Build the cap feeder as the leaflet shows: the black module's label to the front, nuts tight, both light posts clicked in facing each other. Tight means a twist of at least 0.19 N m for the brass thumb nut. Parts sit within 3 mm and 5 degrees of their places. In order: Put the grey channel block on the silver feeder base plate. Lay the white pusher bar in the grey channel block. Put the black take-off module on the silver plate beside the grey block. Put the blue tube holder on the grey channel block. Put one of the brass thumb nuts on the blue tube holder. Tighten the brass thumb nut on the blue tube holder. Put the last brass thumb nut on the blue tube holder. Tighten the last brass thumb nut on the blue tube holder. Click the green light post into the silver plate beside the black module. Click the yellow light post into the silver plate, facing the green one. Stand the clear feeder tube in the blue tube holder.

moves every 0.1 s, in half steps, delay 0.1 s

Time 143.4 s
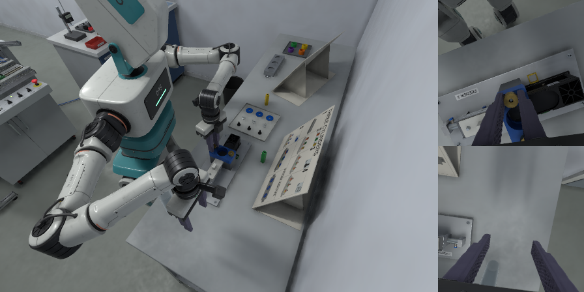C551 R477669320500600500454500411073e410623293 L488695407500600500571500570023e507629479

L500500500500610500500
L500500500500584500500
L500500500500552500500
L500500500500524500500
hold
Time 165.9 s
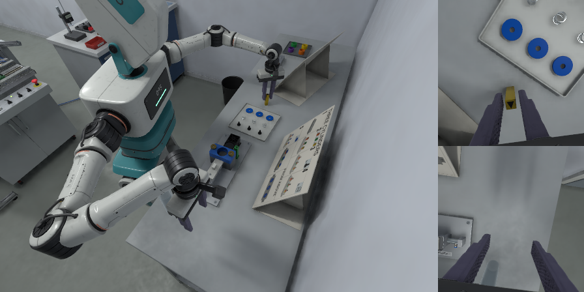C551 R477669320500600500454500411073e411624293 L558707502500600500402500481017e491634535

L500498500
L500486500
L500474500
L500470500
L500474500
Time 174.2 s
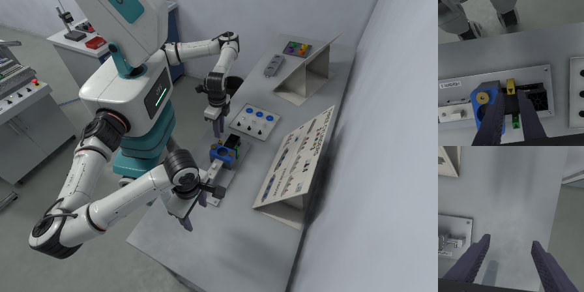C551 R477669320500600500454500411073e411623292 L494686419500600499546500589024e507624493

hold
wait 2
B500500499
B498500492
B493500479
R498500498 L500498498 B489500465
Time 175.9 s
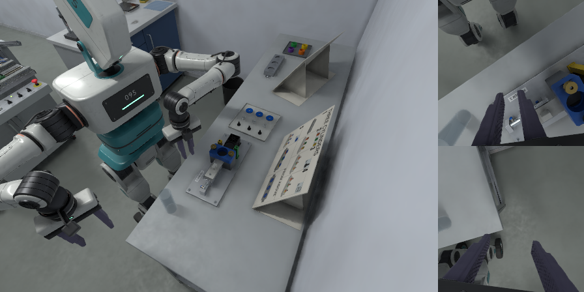C551 R402669308500600500420500441073e330624313 L461685389500600500581500559024e505623450

L501500502 B494500482
R504500499 L503500500
L504500502500498500500
hold
hold
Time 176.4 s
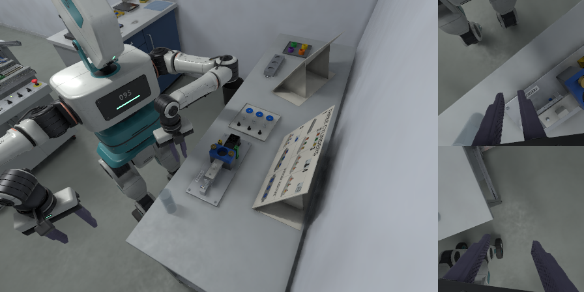C551 R392669309500600500416500446073e320623318 L456685387500600500584500554024e504623445

hold
L496484487500496500540
L492468470500492500540
L482466441500486500540
L474476418500480500530
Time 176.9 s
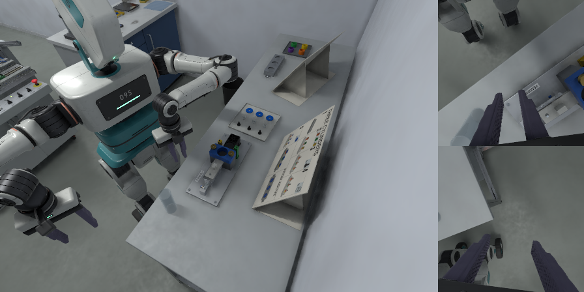C551 R392669309500600500416500446073e321623318 L455681384500600500582500557038e502621442

L470486401500476500500
L470494395499474499500
L471506399499476499500
L473516411499480499500
L480526437497488500500
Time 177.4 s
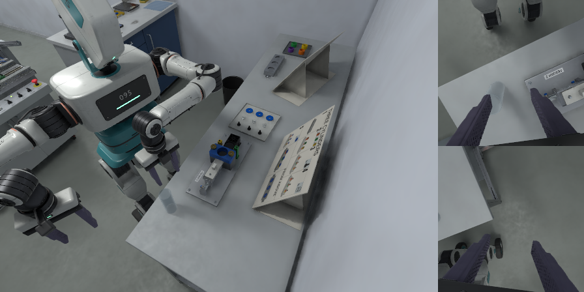C551 R392669309500600500416500446073e321623318 L447678358500600501568499573068e486619422

L491530463497494500500
L498522483
hold
hold
hold
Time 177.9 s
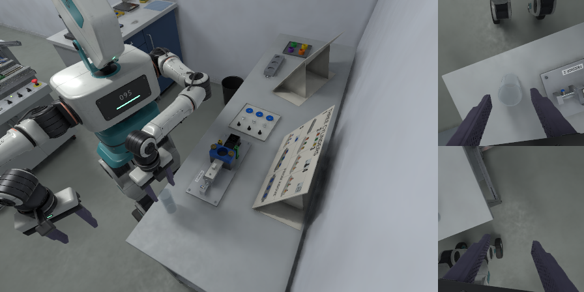C551 R392669309500600500416500446073e321623318 L445683349500600501563499577068e478621415

L500516500
L499534499
L501544499
L501546499
L500544500
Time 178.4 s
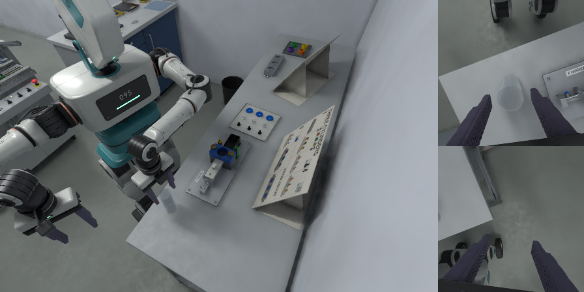C551 R392669309500600500416500446073e321623318 L444688349500600500563499577068e479624415

L500544500
L500542500
L500534500
L500520500
hold
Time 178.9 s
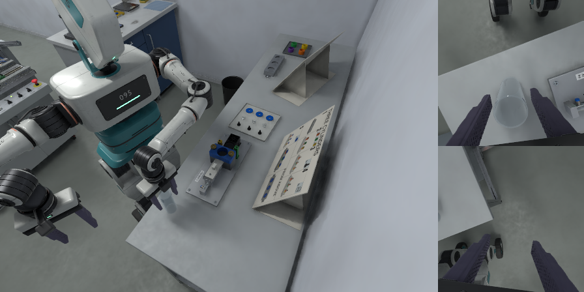C551 R392669309500600500416500446073e321623318 L445701349500600501563499577068e479630415

hold
L500498500500500500460
L500500500500500500460
L500500500500500500460
L500500500500500500460
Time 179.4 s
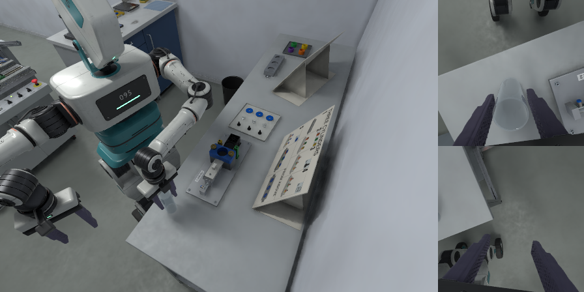C551 R392669309500600500416500446073e321623318 L445701349500600500563500577046e479631415

L500500500500500500490
L500500500500500500490
L500498500500500500490
L500486500
L500474500
L500470500
L500474500
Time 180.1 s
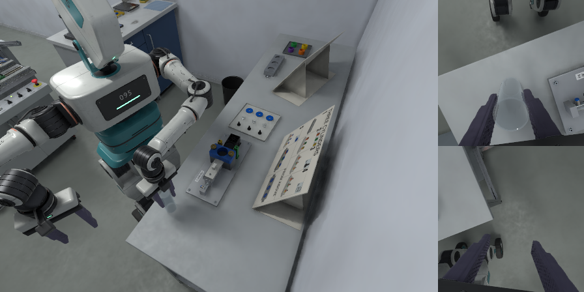C551 R392669309500600500416500446073e321623318 L445699349500600500563500577046e479629415

L500486500
hold
hold
L509482510500498500500
L523462525500496500500
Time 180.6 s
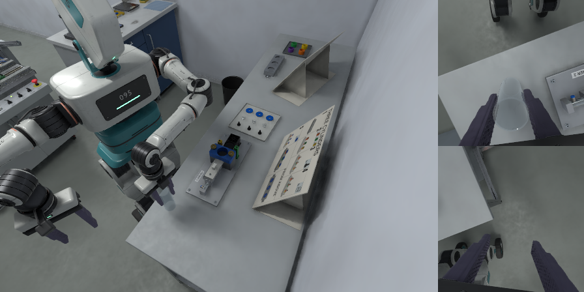C551 R392669309500600500416500446073e321623318 L445695349500600500563499577045e479628415

L545452543500494500500
L561452561500492500500
L569452573501490501500
L574454576501492501500
L577458579503492500500
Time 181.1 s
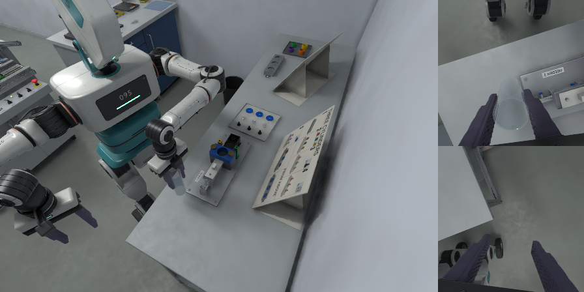C551 R392669309500600500416500446073e320623318 L457683362500600499558500581046e493621428

L578462580503490500500
L578464580503490500500
L577466582503492500500e535484590
L578468580501492499500
L578472580501492499500
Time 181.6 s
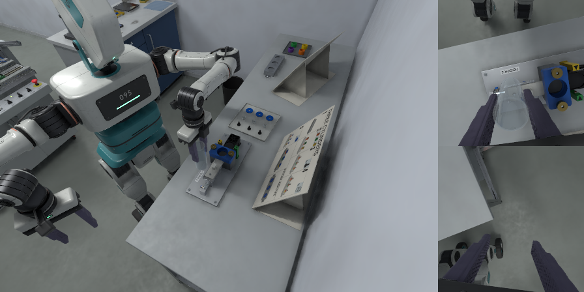C551 R392669309500600500416500446073e320623318 L478673384500600500552500586045e506618453

L574482576503492500500
L562494565503492500500
L539512540
L519524518
L505520506
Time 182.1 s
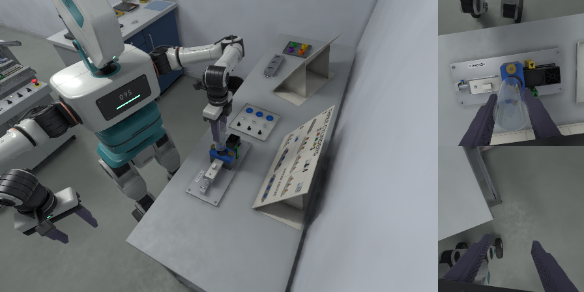C551 R392669309500600500416500446073e320623318 L496670402500600500546500589045e510619473

hold
L500500500
hold
hold
hold
L501510499
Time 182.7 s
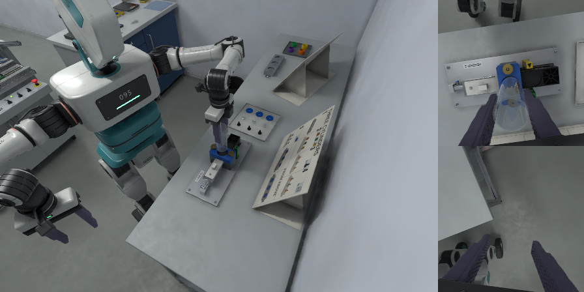C551 R392669309500600500416500446073e320623318 L497672402500600501546499589045e510620474

L501518499
L501522499
L501520499
L500516500
L500512500
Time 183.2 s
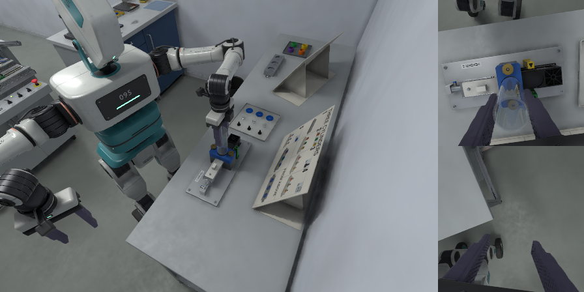C551 R392669309500600500416500446073e320623318 L497677402500600501546499589045e511622474

L500510500
L500508500
L500508500
L500510500
hold
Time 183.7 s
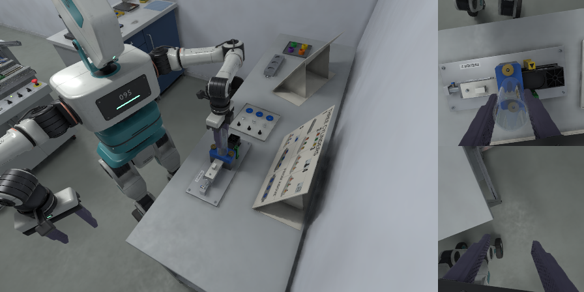C551 R392669309500600500416500446073e320623318 L497680402500600501546499589045e511623474

hold
L500500500
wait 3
L500508500
L500514500
L500514500
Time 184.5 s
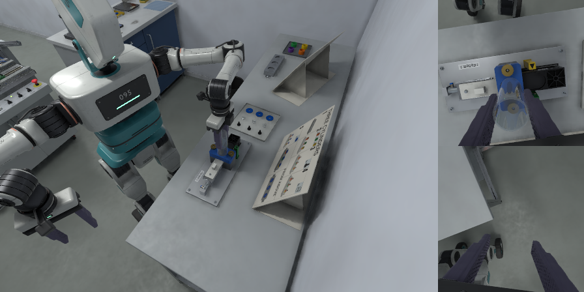C551 R392669309500600500416500446073e320623318 L497682402500600501546499589045e511624475

L500510500
L500506500
hold
hold
L500500500500500500519
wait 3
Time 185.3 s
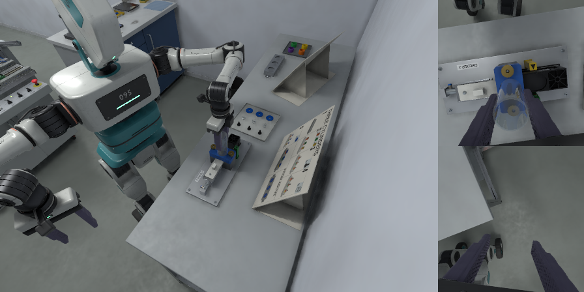C551 R392669309500600500416500446073e320623318 L497683402500600501546499589045e511625475

hold
hold
hold
hold
L500474500
L500446500e496470496
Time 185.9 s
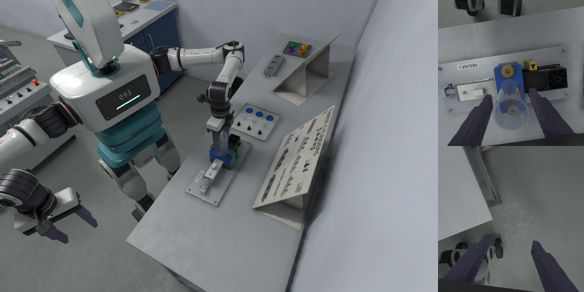C551 R392669309500600500416500446073e320623318 L497683402500600501546499589064e511625475

L499428499
L500426503
L504442510
L512464522
L523472546e495474548
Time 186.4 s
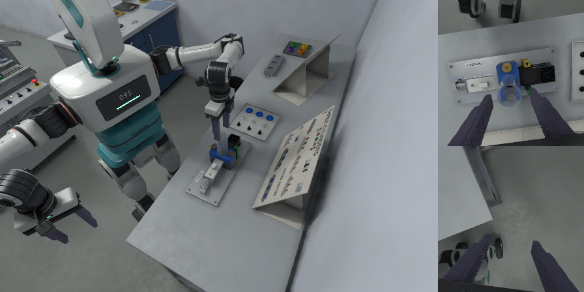C551 R392669309500600500416500446073e321623318 L497666403500600500546499589064e510618474

L534470567e494478570
L531474567e494494565
L523482549e495500545
L513490526
hold
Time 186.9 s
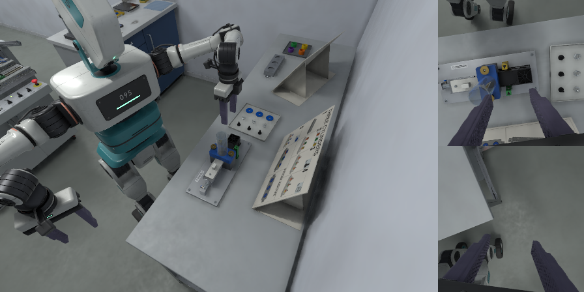C551 R392669309500600500416500446073e321623318 L504660417500600500546500589064e509614489

hold
hold
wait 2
L503500500
hold
hold
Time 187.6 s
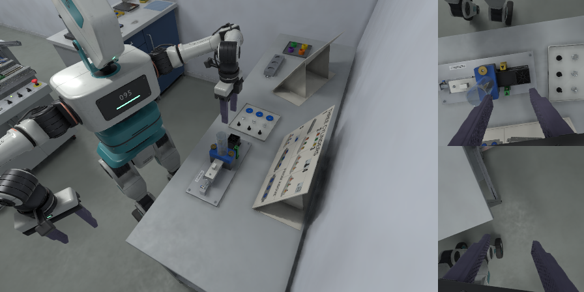C551 R392669309500600500416500446073e321623318 L505659418500600501546499589064e508614490

hold
hold
hold
hold
hold
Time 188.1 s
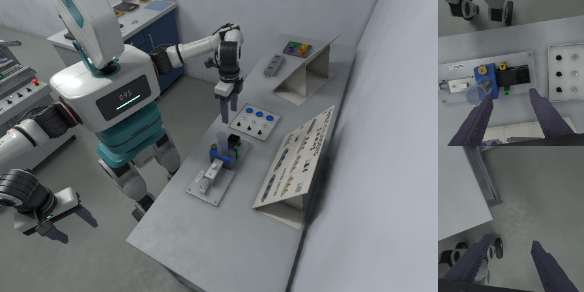C551 R392669309500600500416500446073e321623318 L505659418500600501546499589064e508614490

hold
hold
hold
hold
hold
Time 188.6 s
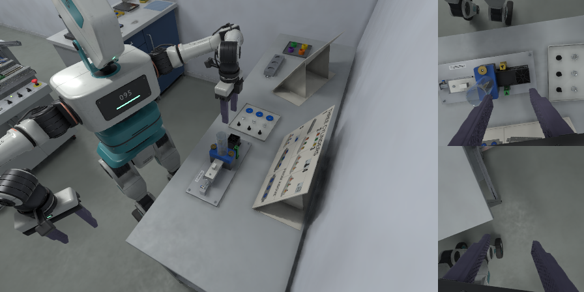C551 R392669309500600500416500446073e321623318 L505659418500600501546499589064e508614490

done
